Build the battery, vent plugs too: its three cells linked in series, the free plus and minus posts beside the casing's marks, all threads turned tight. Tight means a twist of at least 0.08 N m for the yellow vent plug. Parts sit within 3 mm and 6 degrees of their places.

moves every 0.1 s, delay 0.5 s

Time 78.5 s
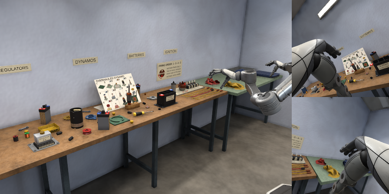C517 R773598766466569564505434575104t509490633i525612635m506613635r489613631e876577727 L626598662443570543563571468104t509510633i525388635m506387635r487422627e663601547

Rr500496501
Rr499475499
Ri501500500r499439478
Rr501439450
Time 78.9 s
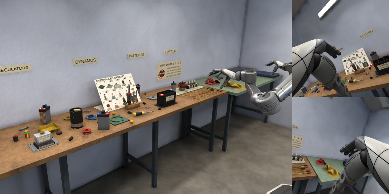C517 R773598766466569564505434575104t509490633i525612635m506613635r489613631e876577727 L626598662443570543563571468104t509510633i526388635m506387635r489457573e663601546

Rr502466446
Rr502492466
Rr500500489
Rr500500496
hold
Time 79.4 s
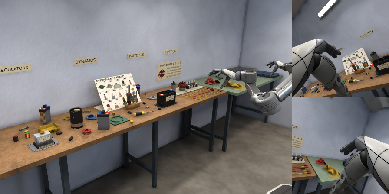C517 R773598766466569564505434575104t509490633i525612635m506613635r487578627e876577727 L626598662443570543563571468104t509510633i526388635m506387635r489456571e663601547

B503501501
B507503503
B513505505
B517507507
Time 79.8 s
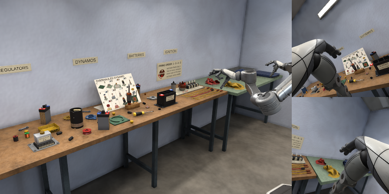C517 R773598766466569564505434575104t509490633i526612635m506613635r489543573e876577727 L626598662443570543563571468104t509510633i526388635m506387635r489456571e663601547

B522509509
B526511511
B531513513
B534514515
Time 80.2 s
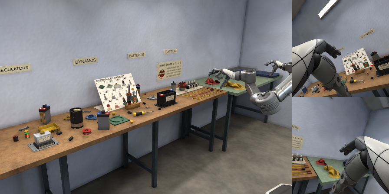C517 R771598767465569564504433575104t509490633i526612635m506613635r489544571e874577728 L624598662443570543563571469104t509510633i526388635m506387635r489456571e662601547

B539516517
B542518518
B546520519
B549521521
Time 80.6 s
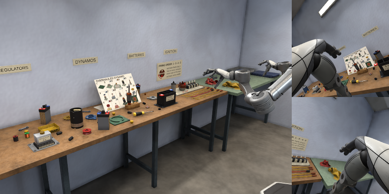C517 R757598772464569563502434575104t509490633i526612635m506613635r489544571e863577736 L614598664442570541564571470104t509510633i526388635m506387635r489456571e655602549

B552522522
B555523523
B557524524
B559525526
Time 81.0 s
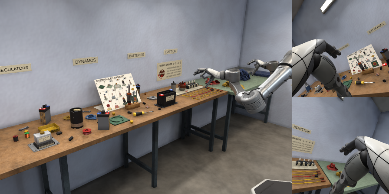C517 R734598781461569561499434575104t509490633i526612635m506613635r489544571e843577749 L596598665440570538565571474104t509510633i526388635m506387635r489456571e644601552

B561526526
B563527527
B564528527
B565528528
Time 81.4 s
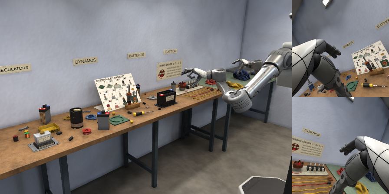C517 R703598790457569558494434574104t509490633i526612635m506613635r489544571e814577765 L572598666437570535567571478104t509510633i526388635m506387635r489456571e628601556

B565528528
B564528528
B564528527
B564527527
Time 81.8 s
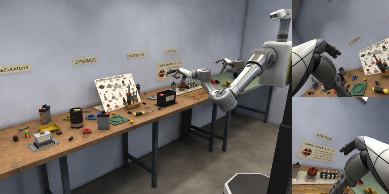C517 R665598798452569555488434574104t509490633i526612635m506613635r489544571e779577781 L545598665435570530568571483104t509510633i526388635m506387635r489456571e609601559

B563527527
B562527526
B560526525
B558524525
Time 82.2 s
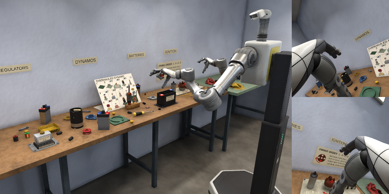C517 R625598804448569550482434573104t509490633i526612635m506613635r489544571e740577796 L516598661433570524570571489104t509510633i526388635m506387635r489456571e588601561

B555523524
B553523522
R502499500 B550521521
B547520520
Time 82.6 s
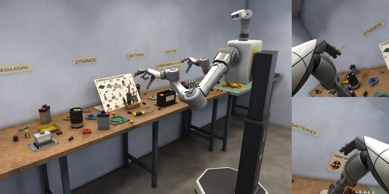C517 R586598806445569546477434571104t509490633i526612635m506613635r489544571e701577807 L488598655431570519570571494104t509510633i526388635m506387635r489456571e568601561

B543518519
B539517517
B535515515
B531513513
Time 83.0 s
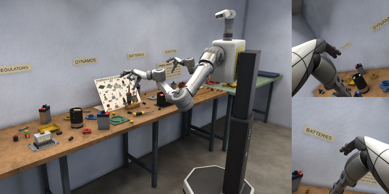C517 R552598805442569543472434569104t509490633i526612635m506613635r489544571e666577814 L465598648430570514570571499104t509510633i526388635m506387635r489456571e550601560

B527511511
B523509510
B518507508
B513505506
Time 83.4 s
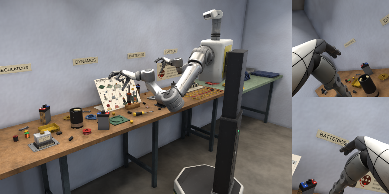C517 R525598803439569539468434568104t509490633i526612635m506613635r489544571e638577818 L447599642429570511570571502104t509510633i526388635m506387635r489456571e537601558

B508504503
B504502501
hold
hold
